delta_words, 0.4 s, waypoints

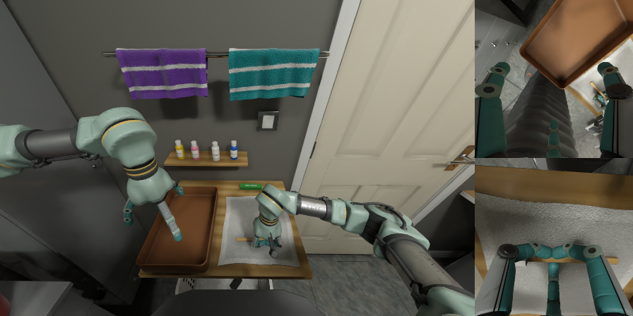R 98 593 298, 0 100 0, -89 0 46, 8, tips 0 -11 131, 5 1 132, -18 10 132. L -198 367 259, 1 100 0, 28 0 96, 142, tips 0 82 147, 71 -41 147, -71 -41 147. Base. Head 0 35. Camera 598, 0 58 82, 100 0 0

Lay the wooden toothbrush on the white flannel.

R right 0 open 22t500487502i516511501m497502501 L right 0 B500500500 E499500
